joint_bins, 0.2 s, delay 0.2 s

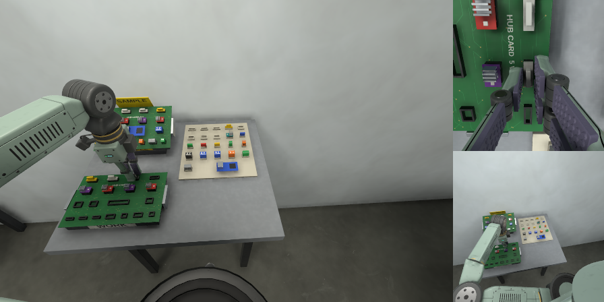R joints -76 105 87 112 75 87 -114, 656 148 59, 0 0 -100, 98 -20 0, 12. Torso joints 619. Base. Camera 234 -21 529, 67 -18 -72, -26 -96 0

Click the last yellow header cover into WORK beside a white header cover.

128 131 125 127 124 130 129 26 128 128 128 128
